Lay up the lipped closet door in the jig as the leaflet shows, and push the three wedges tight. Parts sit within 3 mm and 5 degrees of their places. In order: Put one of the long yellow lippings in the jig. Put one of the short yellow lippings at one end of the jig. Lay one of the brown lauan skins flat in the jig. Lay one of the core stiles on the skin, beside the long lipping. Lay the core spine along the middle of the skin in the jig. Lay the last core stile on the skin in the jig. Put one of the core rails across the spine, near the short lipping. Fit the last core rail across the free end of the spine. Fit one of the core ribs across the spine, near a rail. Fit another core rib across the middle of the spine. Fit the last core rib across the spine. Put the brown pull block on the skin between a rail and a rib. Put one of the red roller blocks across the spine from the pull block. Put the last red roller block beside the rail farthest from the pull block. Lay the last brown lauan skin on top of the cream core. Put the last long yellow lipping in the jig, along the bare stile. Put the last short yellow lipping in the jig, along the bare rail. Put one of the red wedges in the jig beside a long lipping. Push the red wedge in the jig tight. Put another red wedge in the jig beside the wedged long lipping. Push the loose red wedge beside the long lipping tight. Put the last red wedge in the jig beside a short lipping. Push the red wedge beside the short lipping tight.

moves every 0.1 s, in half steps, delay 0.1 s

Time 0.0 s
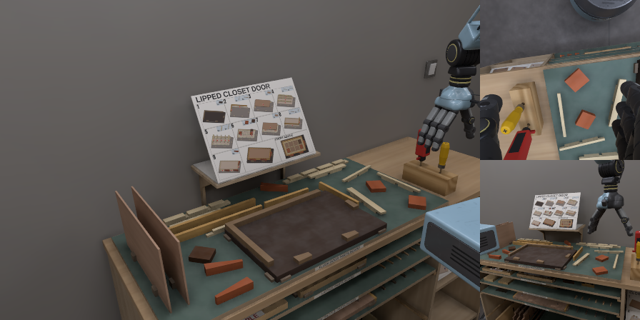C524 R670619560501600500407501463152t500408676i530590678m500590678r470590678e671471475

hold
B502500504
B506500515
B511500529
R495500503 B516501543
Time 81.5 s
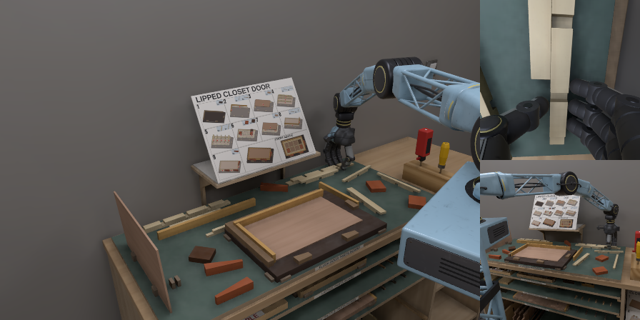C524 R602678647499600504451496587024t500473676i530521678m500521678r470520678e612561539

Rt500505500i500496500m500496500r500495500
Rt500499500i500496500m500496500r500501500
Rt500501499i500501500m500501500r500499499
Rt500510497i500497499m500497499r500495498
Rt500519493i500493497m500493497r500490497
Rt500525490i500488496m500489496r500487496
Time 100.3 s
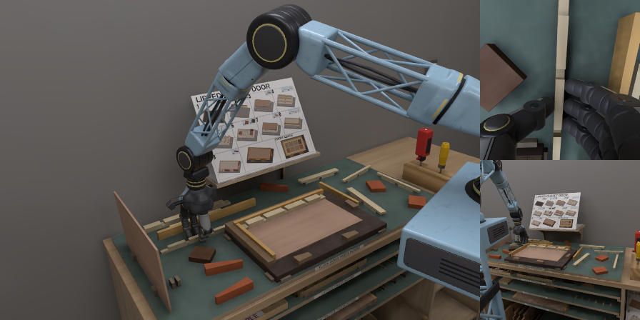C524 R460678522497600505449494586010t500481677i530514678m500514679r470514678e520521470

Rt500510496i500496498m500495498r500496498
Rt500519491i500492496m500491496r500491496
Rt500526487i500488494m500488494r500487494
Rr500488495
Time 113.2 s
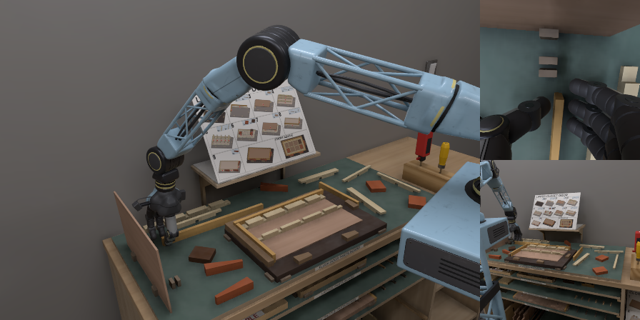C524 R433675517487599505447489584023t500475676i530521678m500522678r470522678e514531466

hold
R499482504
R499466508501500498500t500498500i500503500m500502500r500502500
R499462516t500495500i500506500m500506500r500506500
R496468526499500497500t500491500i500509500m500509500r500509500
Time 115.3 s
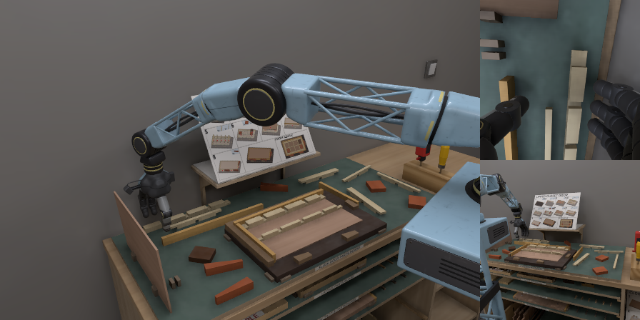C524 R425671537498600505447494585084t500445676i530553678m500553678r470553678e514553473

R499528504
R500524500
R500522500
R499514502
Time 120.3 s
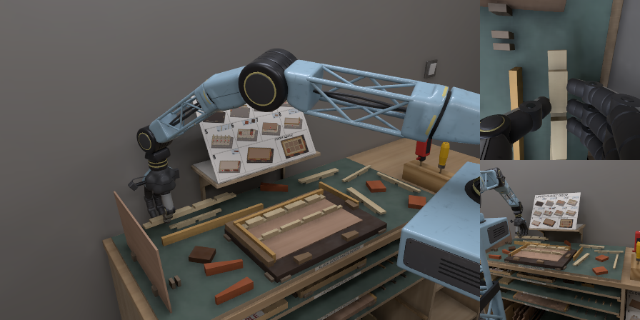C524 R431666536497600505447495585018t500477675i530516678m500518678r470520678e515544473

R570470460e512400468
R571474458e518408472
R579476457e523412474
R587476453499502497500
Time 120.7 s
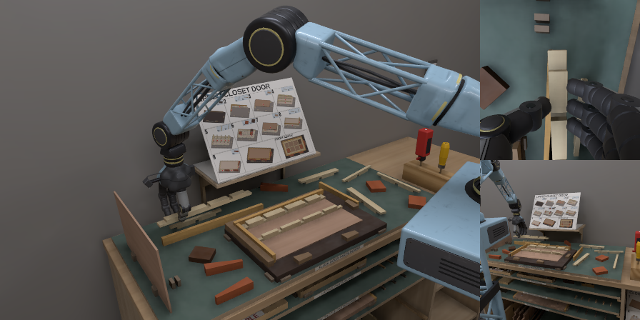C524 R446660527497600505448494585018t500477675i530516678m500518678r470520678e518522467

R585476454
R576480460
R580484463501502498500
R588486462
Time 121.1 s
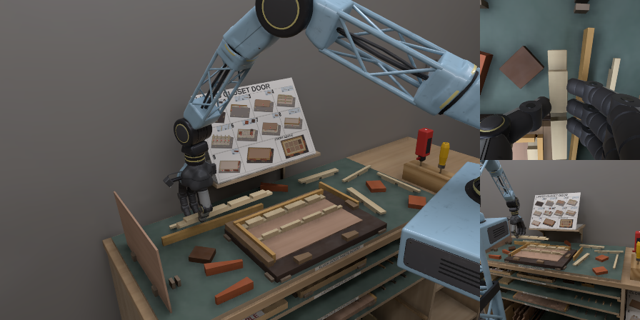C524 R463656517497600505449494586018t500477675i530516678m500518678r470520678e525504462

R597486462t500523491r500486495
R601492468499502497500
R595498474
R587502480499502497500
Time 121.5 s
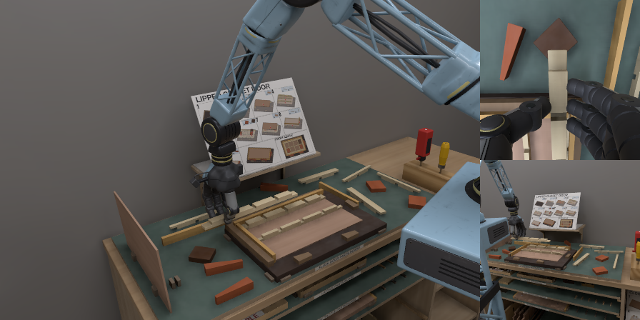C524 R484653510497600505450494586018t500477676i530516678m500518678r470520678e533491460

R590504481
R600508482499502497500
R599510482501504498500
R589510485
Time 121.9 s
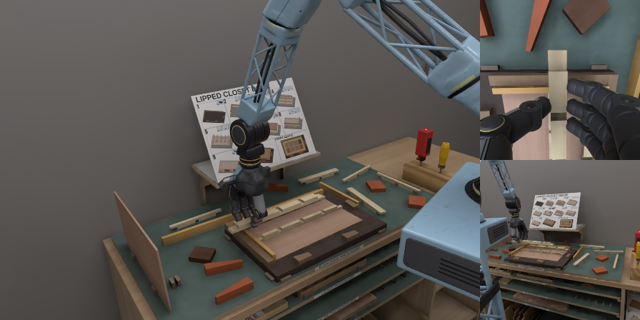C524 R505655505498600505451494587018t500477676i530516678m500518678r470520678e541483462

R585516484
R590522481498502499500
R585528477
R569532474499502497500
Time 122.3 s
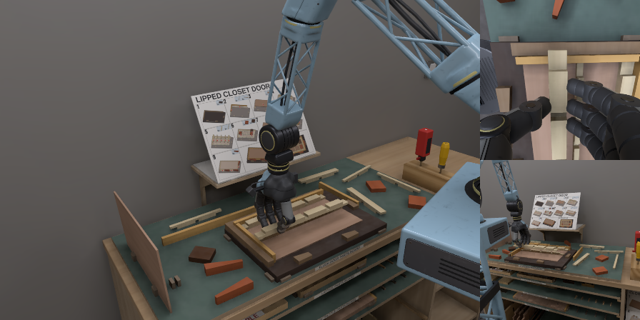C524 R523658501497600505452494588018t500477676i530516678m500518678r470520678e548480467

R548540476
R530546480
R518534489
hold
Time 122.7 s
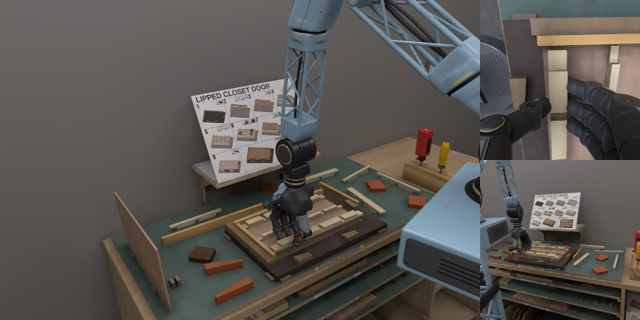C524 R533667496498600505453495588018t500477676i530516678m500518678r470520678e549484473

R501500498
hold
hold
hold
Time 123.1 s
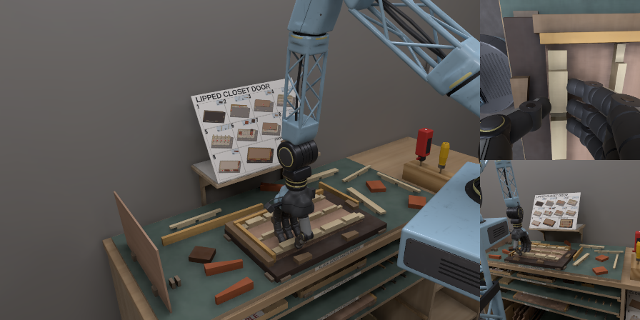C524 R533668496498600505453495588018t500477676i530516678m500518678r470520678e548485475

R496502492503500499500
R494506485505500497500
R496510488
R497512495t500517494i500491497m500490497r500489496
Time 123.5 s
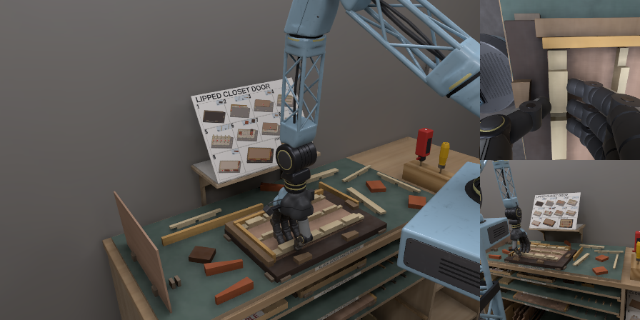C524 R532669494499600507452494588018t500477676i530516678m500518678r470520678e546486472

Rt500506498i500497499m500497499r500496499
R500502500t500499500i500501500m500501500r500501500
hold
Ri500501500m500501500r500501500
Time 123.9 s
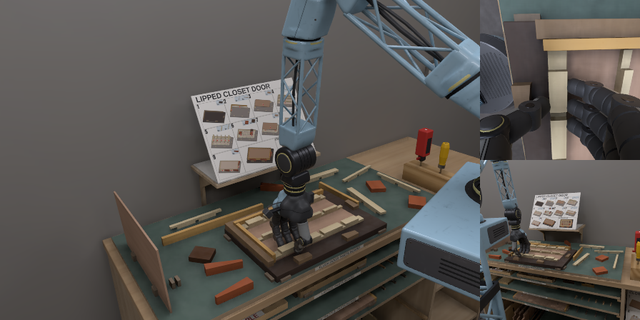C524 R532670494499600507453494588021t500475676i530517678m500519678r470521678e544487472

Rt500499500i500501500m500501500r500501500
Rt500497500i500503500m500503500r500503500
Rt500494500i500508500m500508500r500506500
Rt500494500i500508500m500507500r500505500
Rt500497500m500505500r500503500
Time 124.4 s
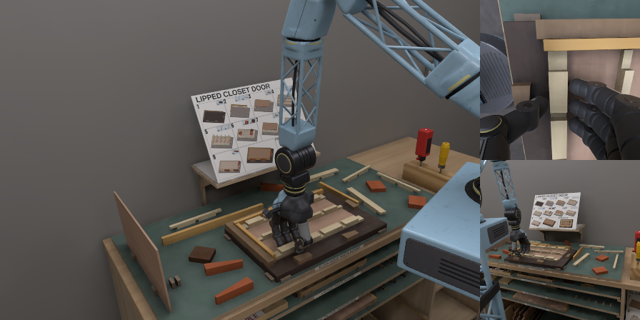C524 R532670494500600507453494588030t500471676i530522678m500524678r470525678e544487471

Rt500501500
Rt500502500
hold
hold
R497476503498500499500t500499500i500502500m500501500r500501500
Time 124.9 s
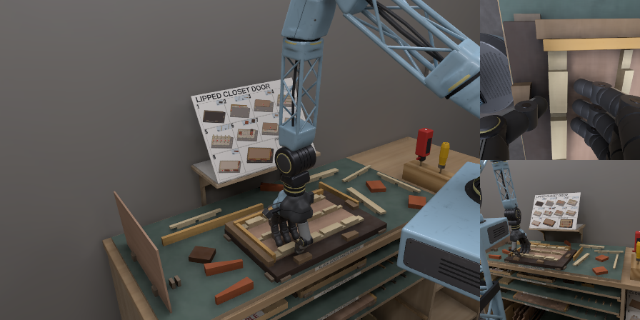C524 R532670494500600507453494588033t500471676i530527678m500527678r470527678e544487471

R489452513495500496500
R470446534488500492500
R452452558482500486500t500499500r500501500
R448462561480500485500
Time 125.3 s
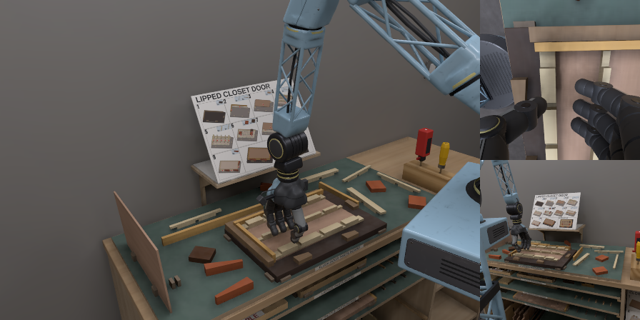C524 R528661499504600501453501588035t500470676i530528678m500528678r470528678e547482468

R459468550483500488500
R478480529490500492500
hold
hold
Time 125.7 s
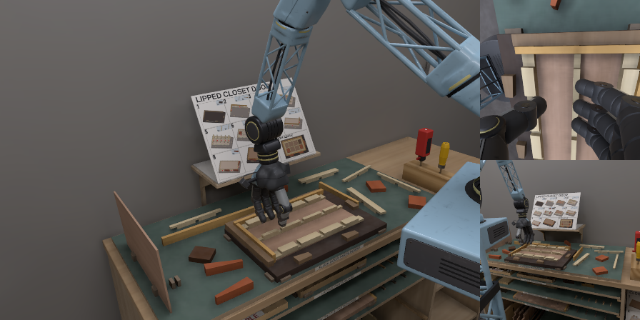C524 R521656508512599491453514587036t500470676i530529678m500528678r470529678e545485470

hold
R517500518502514501500
R536502539502530501500
R553502555501542503500
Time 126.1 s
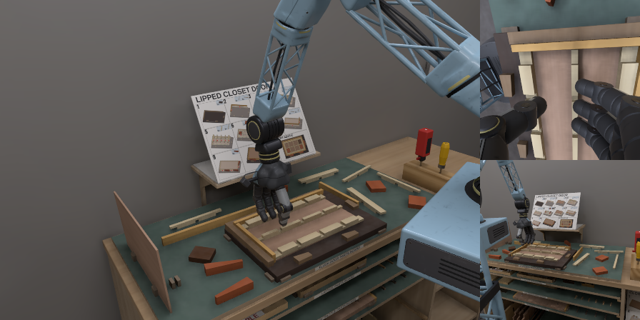C524 R522656509511599491457513589036t500470676i530529678m500528678r470529678e546485471

R562502562503548503500
R565502565504552501500
R567502566504554501500
R571504572504558501500
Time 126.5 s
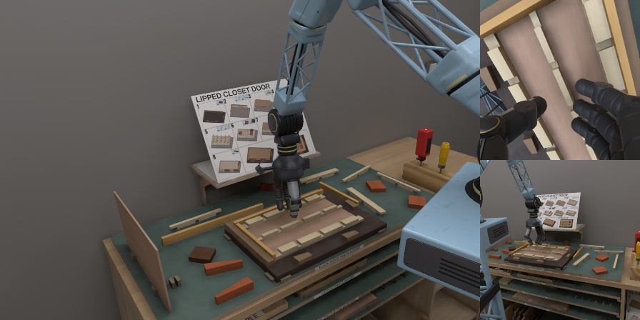C524 R536656523506599490494510599036t500470676i530529678m500528678r470529678e552485479

R574504575504560501500
R571504574504558499500
R564504567504554499500
R563504565504552499500
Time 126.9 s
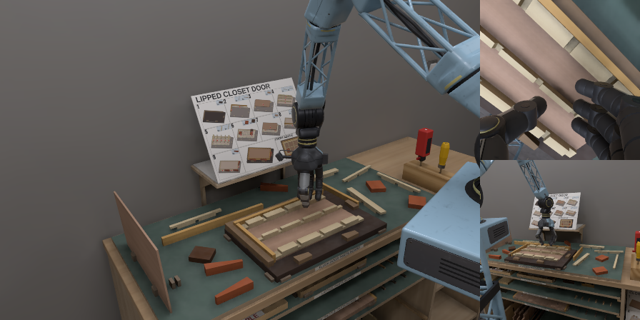C524 R550657537502600491532508594036t500470676i530529678m500528678r470529678e559487488

R566504568504552499500e515516530
R569504573503556499500
R571506574503560499500
R565508570504554499500
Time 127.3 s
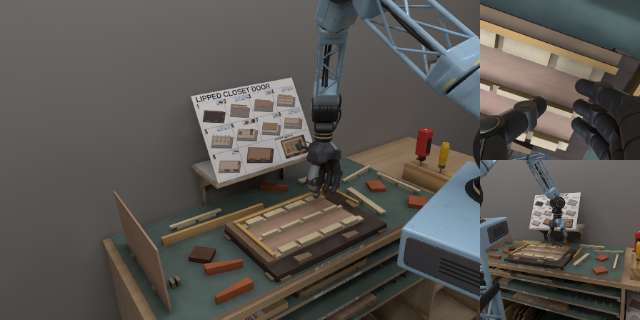C524 R566658554499600493571505570036t500470676i530529678m500528678r470529678e563491495

R561508564505550497500
R559508565503552497500
R561512571503556497500
R561514577503558497500
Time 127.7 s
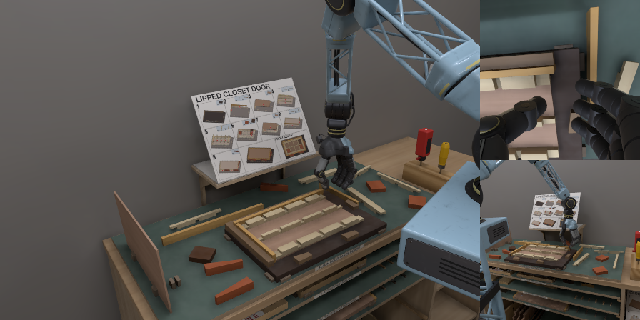C524 R579660568499600496593503536036t500470676i530529678m500528678r470529678e566497502

R555516575503558497500
R544518571501554496500
R533518572501552496500
R521516578501554496500
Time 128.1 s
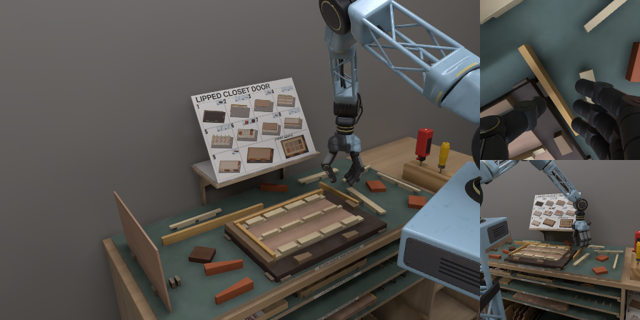C524 R590664584500600497600500494036t500470676i530529678m500528678r470529678e566508510

R507512582501558496500e480574523
R489510578501554496500e477576520
R476506574501550496500
R468504580501554496500
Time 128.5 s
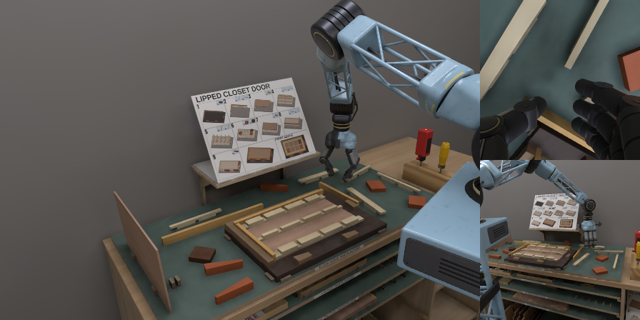C524 R591666599502600497591497459036t500470676i530529678m500528678r470529678e563524516

R459504586499558497500
R457504579499552497500
R461504567501544498500
R467508555501536498500
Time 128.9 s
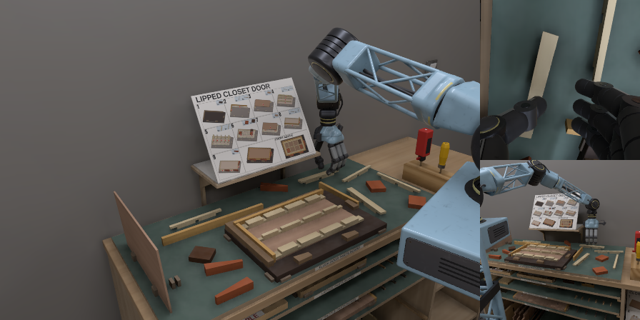C524 R582667619504600495564494424036t500470676i530529678m500528678r470529678e562541521

R475514544500530500500
R486512525502518501500
R496504507
hold
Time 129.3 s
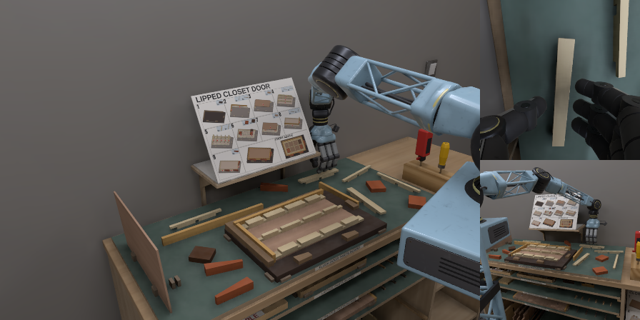C524 R578669626504600494549493413036t500470676i530529678m500528678r470529678e566553525

hold
hold
hold
hold
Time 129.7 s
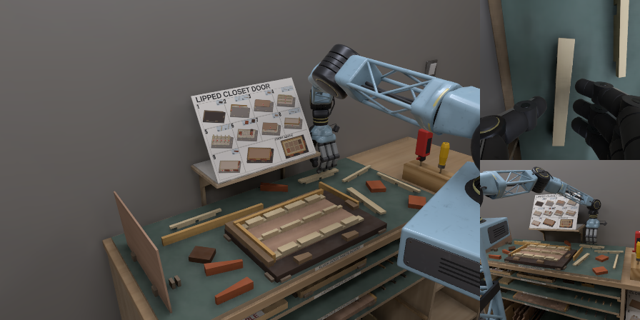C524 R578669626503600495549494413036t500470676i530529678m500528678r470529678e566552524

hold
R507518498501502498500
R515536494
R512544496501502498500
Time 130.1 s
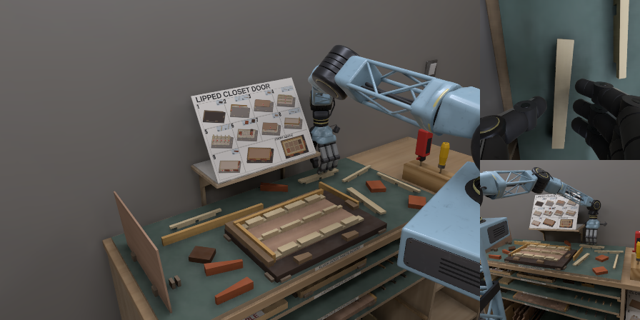C524 R578670626504600495549494413036t500470676i530529678m500528678r470529678e566553524

R506538500
R502524501e497526501
R500508500e496510499
hold
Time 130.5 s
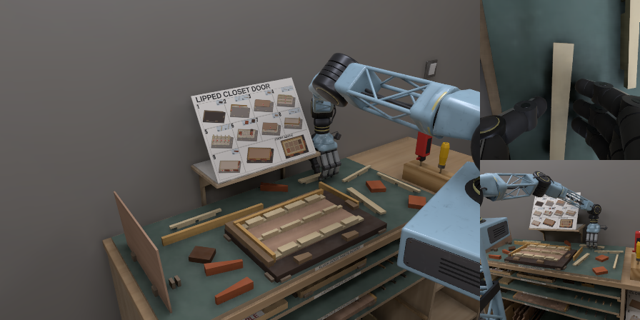C524 R580678626504600496548494413035t500470676i530529678m500528678r470529678e566558525

Rt500502500i500498500m500498500r500497500
Rt500505500i500495500m500494500r500494500
hold
Rt500505500i500495500m500494500r500494500
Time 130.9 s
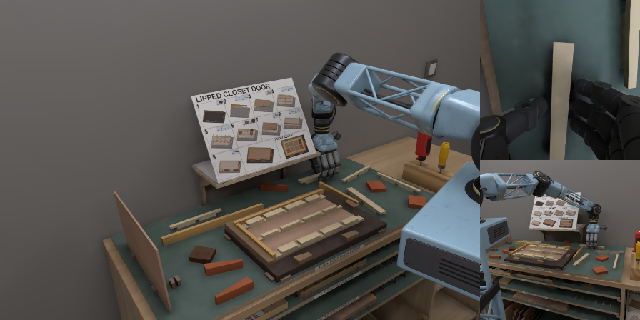C524 R580678626504600496548495413031t500471676i530526678m500525678r470525678e566558525

Rt500505500i500495500m500494500r500494500
Rt500505500i500495500m500494500r500494500
Rt500506500i500495500m500494500r500494500
R501502498t500501500i500495500m500499500r500494500
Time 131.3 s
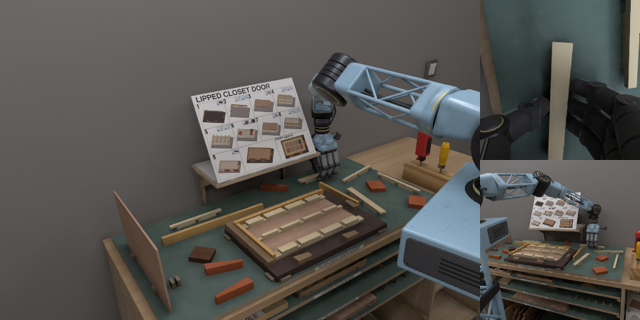C524 R580678626504600496548495413023t500474676i530521678m500520679r470520679e566558525

Ri500494499r500499499
R501502498498500499500t500507497i500497498m500496498r500497498
Rt500513495i500496498m500493497r500494497
Rt500518494i500495498m500491497r500491497
